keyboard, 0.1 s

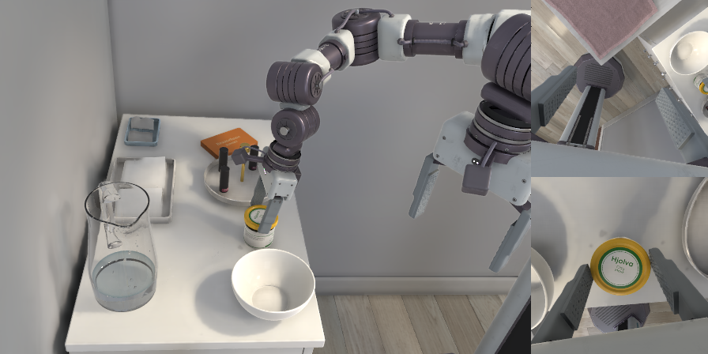R 61 705 798, -20 98 -4, -20 0 98, 71. L 278 408 461, 0 100 0, -67 0 74, 104. Camera 771, 6 60 80, 99 -10 0

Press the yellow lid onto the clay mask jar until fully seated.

R> x9
